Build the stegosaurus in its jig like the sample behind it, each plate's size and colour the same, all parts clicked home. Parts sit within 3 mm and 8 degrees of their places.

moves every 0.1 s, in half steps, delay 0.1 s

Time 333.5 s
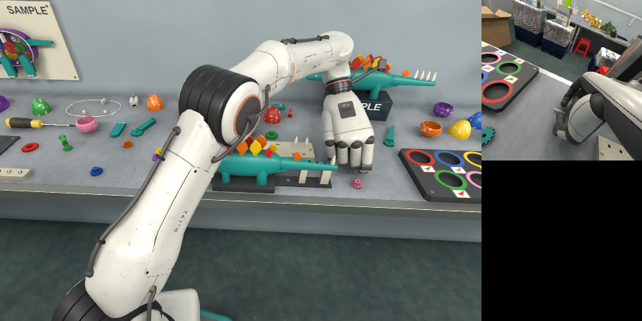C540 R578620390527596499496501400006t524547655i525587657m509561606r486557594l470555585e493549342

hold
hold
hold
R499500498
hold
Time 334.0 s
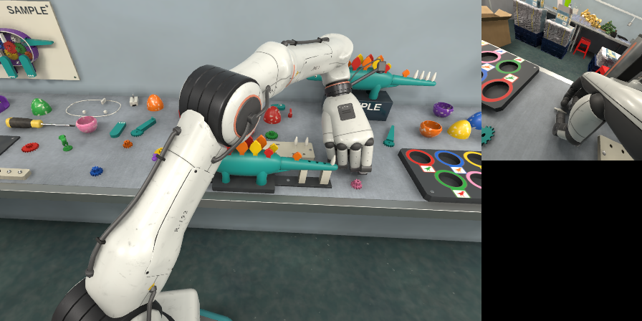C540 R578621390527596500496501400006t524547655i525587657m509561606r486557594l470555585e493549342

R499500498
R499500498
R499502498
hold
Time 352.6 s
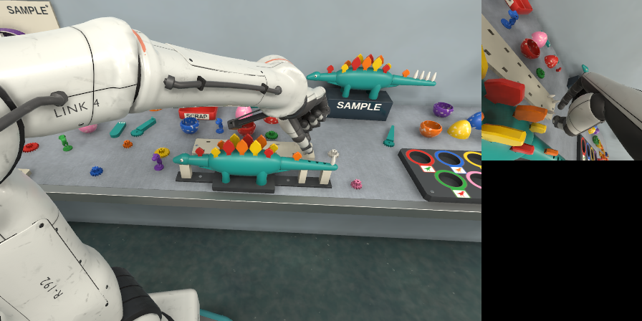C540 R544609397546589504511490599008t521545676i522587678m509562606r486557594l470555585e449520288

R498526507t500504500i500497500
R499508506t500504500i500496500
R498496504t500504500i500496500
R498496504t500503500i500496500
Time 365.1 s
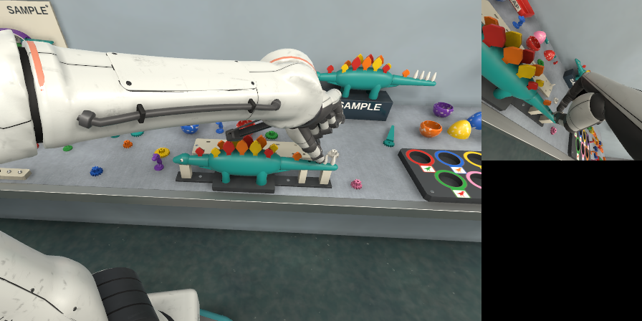C540 R544597374547588504511490599000t521553676i523578678m509565589r485561579l469559572e433523277

R500504500
hold
R500502500
hold
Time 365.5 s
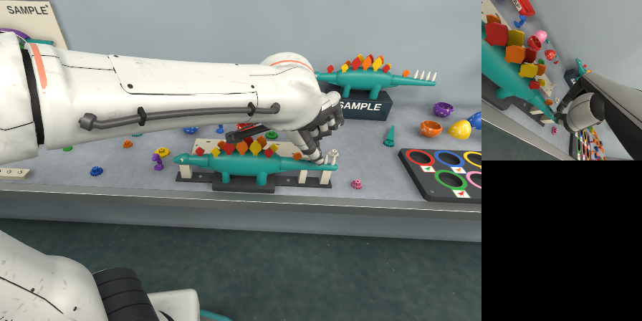C540 R544598374547588504511490599000t521553676i523578678m509565589r485561579l469559572e434523277

Rt503514496
R500500500
R500504500
R500508500
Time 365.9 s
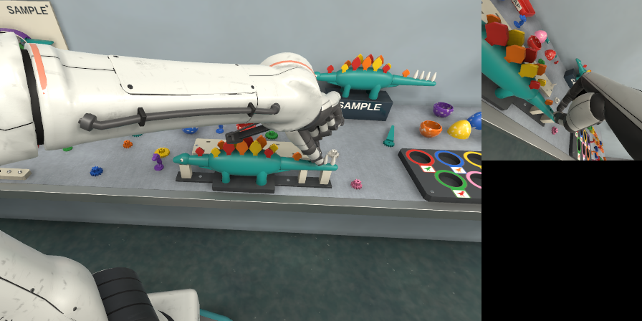C540 R544598374547588504511490599000t522553676i523578678m509565589r485561579l469559572e434523277

R500510500
R500512500
R500514500
R500516500
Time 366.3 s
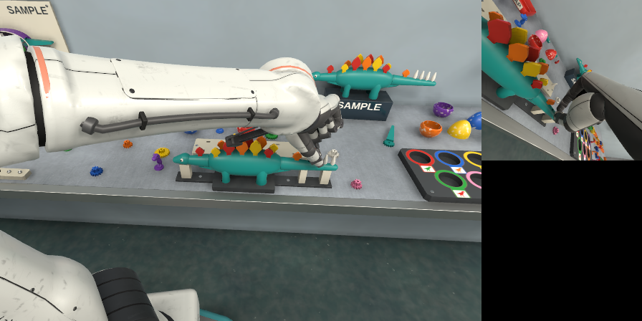C540 R544599374547588504511490599000t521553676i523578678m509565589r485561579l469559572e434523277

hold
R500514500
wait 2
R500506500t502507498i501494498
R500500500t501500500i500499500
R500500500t500499500i500501500
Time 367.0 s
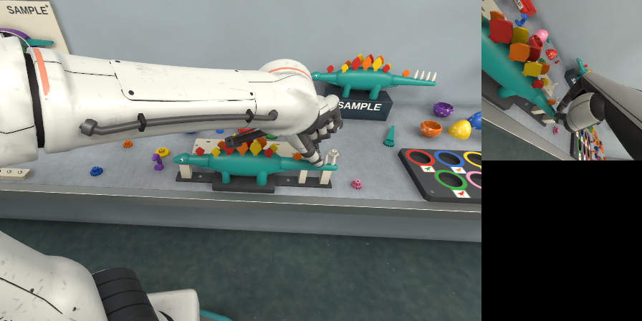C540 R544599374547588504511490599000t521553676i523579678m509565589r485561579l469559572e434523277

R500500500t500498500i500501500
R500498500t500498500i500502500
R500496500t500497500i500503500
R500492500t500497500i499504500
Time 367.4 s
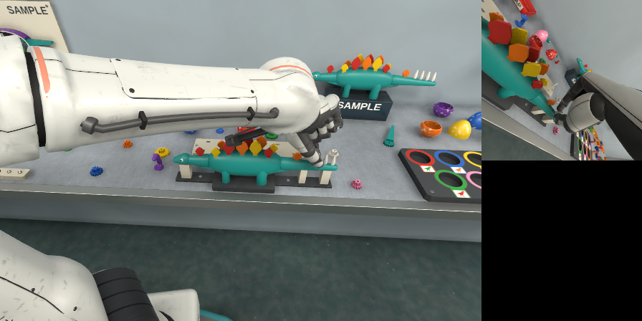C540 R544599374547588504511490599001t521551676i523581678m509565589r485561579l469559572e434523277

R501482502m500500503r500499502l500499502
R501462504m500499505r500499505l501497504
R500448516i500502500m500498510r500498505l502496506
R502464552t500499500i500501500m500499506r500498509l501498507
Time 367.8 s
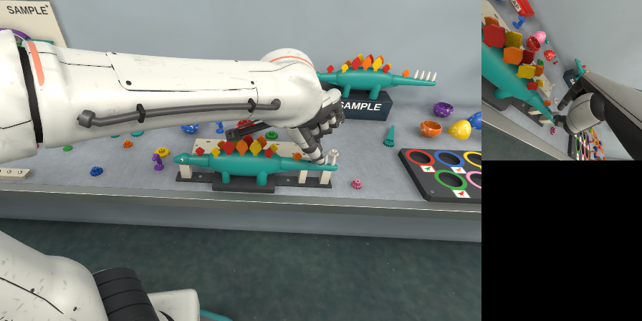C540 R544593374547588504511490599005t521548676i522585678m509564593r486559583l469557575e434523277

R505496588498500501500m500497507r500500506
R506522605m500498506r500501505l500500505
R504532606r500500503
R504544599m500501503l501500502
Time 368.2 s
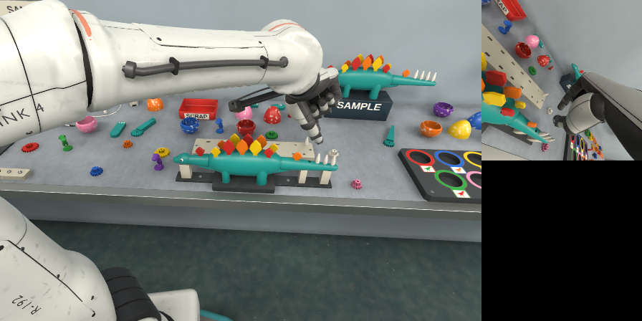C540 R545593393546589502511492599004t521547676i522586678m509560602r486559591l469555583e447520286

R502554587m499501502r500499502l501500501
R500560556
R498556527r500499501
R498532507
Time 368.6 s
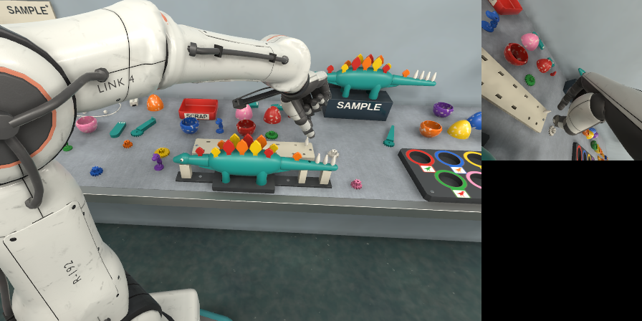C540 R546605408546589502511492599005t521547676i522586678m509561605r486558593l470555584e456520295

hold
hold
hold
R498512501
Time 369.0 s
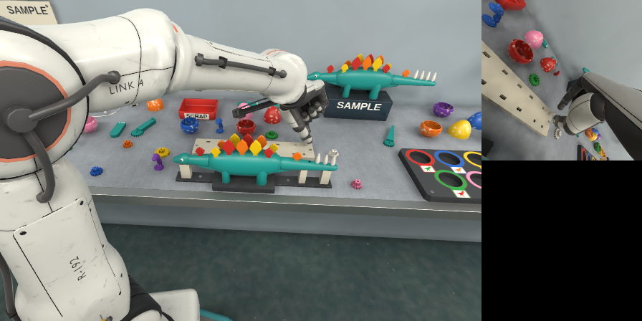C540 R546608408546589503511491599005t521547676i522586678m508561605r486557594l470555584e456520295

R498522501
R498524501
R499518498
R499510498
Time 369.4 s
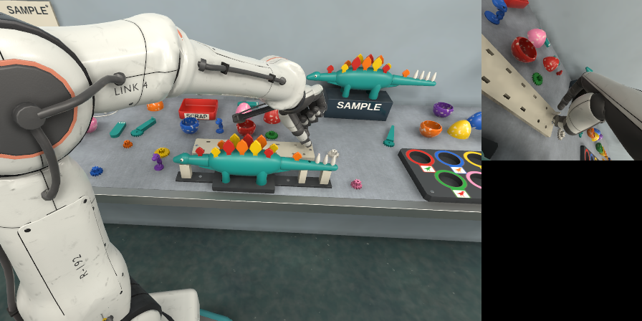C540 R546612409546589503511491599005t521547676i522586678m508561605r486557594l470555584e457520297

hold
hold
Rt500502500i500498500
Rt500504500i500495500
Rt500504500
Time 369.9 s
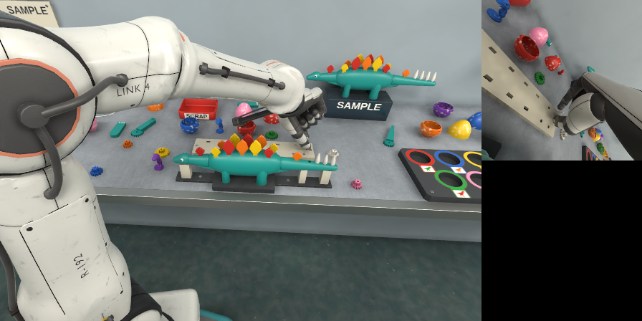C540 R546613409546589503511491599003t521548676i522584678m508561605r486557594l470555584e457520297

Rt500504500i500495500
Rt500504500i500495500
Rt500504500i500495500
Rt501503499i501496498
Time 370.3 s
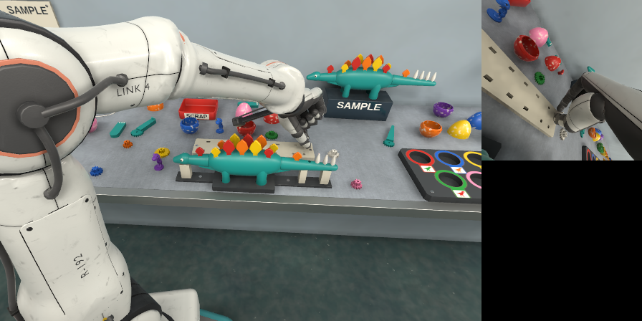C540 R546613409546589503511491599000t521552677i523580679m508561605r486557594l470555584e457520297

Rt501508497i501491496m501500497r500501497l500501497
Rt502514495i503486494m501500495r500500496l501501496
Ri502487495r500500496
Rt501514495i502487495m500500495r500500496l501501496
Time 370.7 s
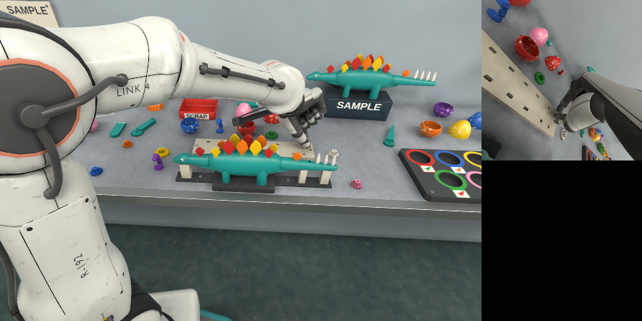C540 R546613409546589503511491599000t521553676i523578678m509562601r486557590l470556581e457520297

Rm500500496r500500496
Rm500500496r500501496l500501497
Rt502514496m500500496r500501496l500501497
Rm500500496r500501496l500501497
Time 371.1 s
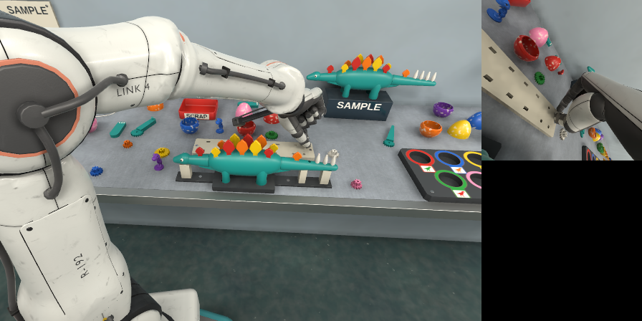C540 R546613409546589503511491599000t521553676i523578678m509562596r486558585l470557577e457520297

Rm500500496r500501496l500501497
Rm500501496l500501497
Rr499502498
Rm500501497r499502498
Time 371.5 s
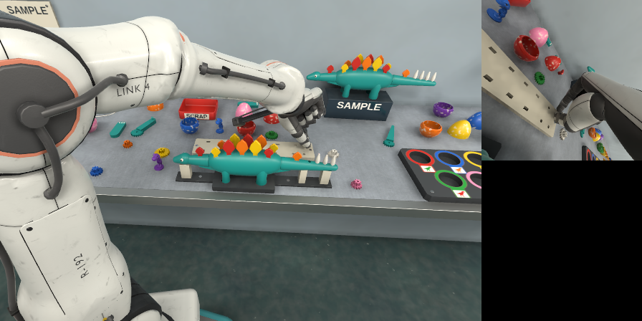C540 R546613409546589503511491599000t521553676i523578678m509563591r486559581l469559573e457520297

R500496500
R500484500
R500464497
R497438487
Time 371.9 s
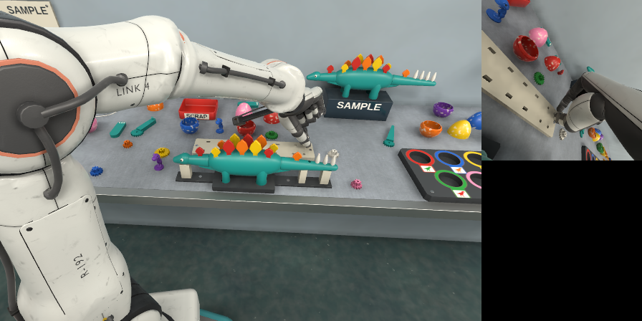C540 R546611409546589503511491599000t521553676i523578678m510563589r486560580l469559572e456520296

R493422472
R488426446
R486438420
R482452410500502500500
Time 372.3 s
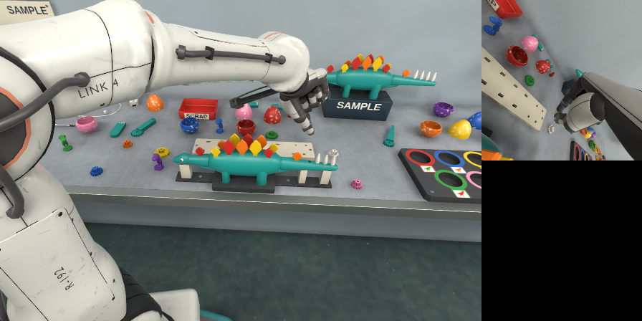C540 R544595400547588504510490599000t521553676i523578678m510563589r486560580l469559572e447520285

R482460405
R482478402
R484498406
R489526437
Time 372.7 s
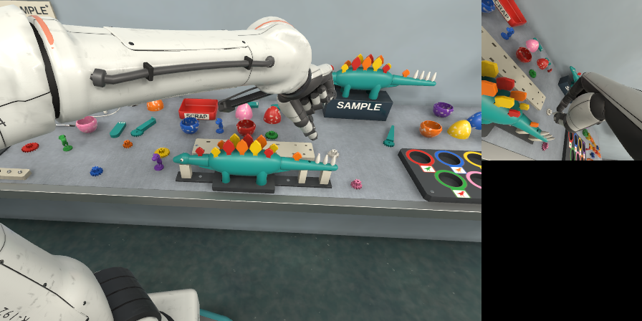C540 R540588380547588505511489599000t521553676i523578678m510563589r486560580l469559572e432524273

R497546477
R502538496
hold
hold
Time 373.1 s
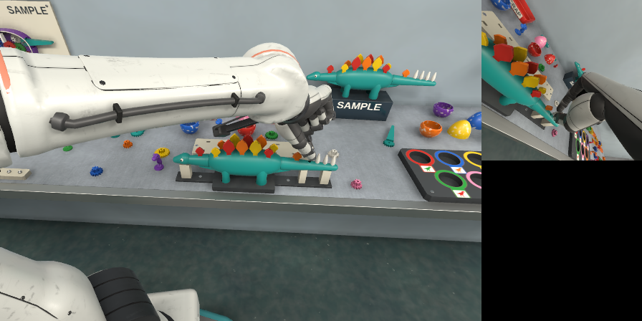C540 R539595374547588504511490599000t521553676i523578678m510563589r486560580l469559572e431524273

hold
R500502500497500500500
R502502499
R502504499
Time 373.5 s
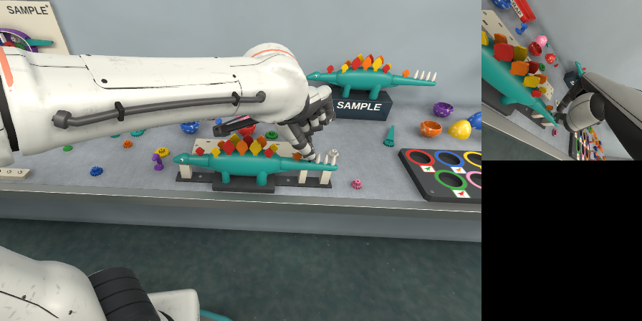C540 R539595374547588503511491599000t521553676i523578678m510563589r486560580l469559572e431524273

R500506500
R500506500
R500506500
R500506500
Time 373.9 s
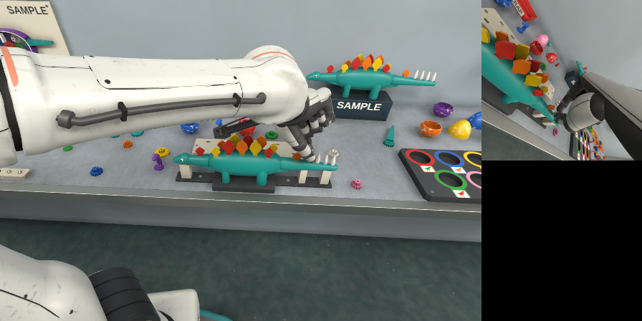C540 R539596374547588503511491599000t521553676i523578678m510563589r486560580l469559572e431524274

R500506500
hold
hold
hold
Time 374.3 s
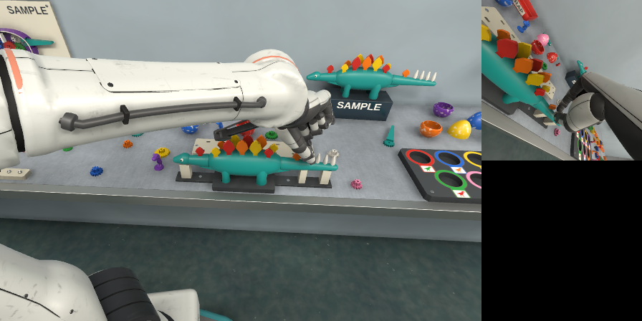C540 R539597374547588503511491599000t521553676i523578678m510563589r486560580l469559572e432524274

R500502500
R498506501
R498510501
R500510500
